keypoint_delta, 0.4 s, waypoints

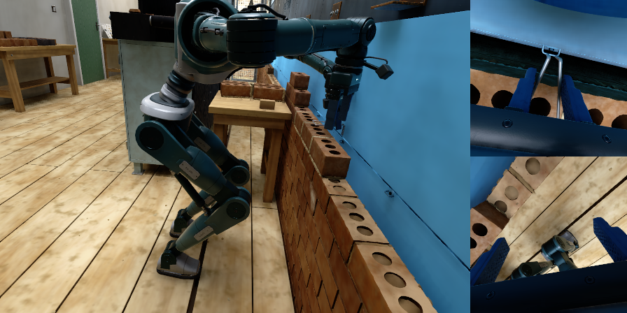R 277 174 678, 0 100 0, -58 0 -82, 110. L 432 287 1043, 27 96 0, -5 2 -100, 33. Base. Camera 979, 3 40 92, 100 -7 0

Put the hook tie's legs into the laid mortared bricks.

R500500501 L504506500501500512499500488 B500500500
